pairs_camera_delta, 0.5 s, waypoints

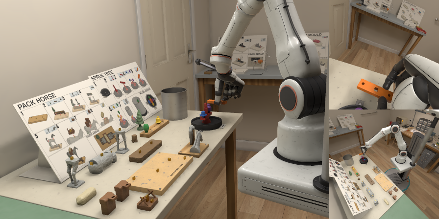R 268 -26 1625, -10 91 41, 60 -27 75, 9, tips 25 44 155, 26 85 157, 9 64 90, -14 60 80, -31 59 73. Base. Camera 1341, -8 -96 -27

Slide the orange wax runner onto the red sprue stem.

position x=-60 y=-12 z=-70 rotation rx=+0.0 ry=-8.4 rz=-1.5 grip=-9 thumb thumb_x=+1 thumb_y=+9 thumb_z=-3 index index_x=+1 index_y=-9 index_z=-4 middle middle_x=+0 middle_y=+0 middle_z=-1 ring ring_x=-1 ring_y=+1 ring_z=-1 little little_x=+1 little_y=+1 little_z=-1 | base forward=+0 left=+0 turn_left=+0.0
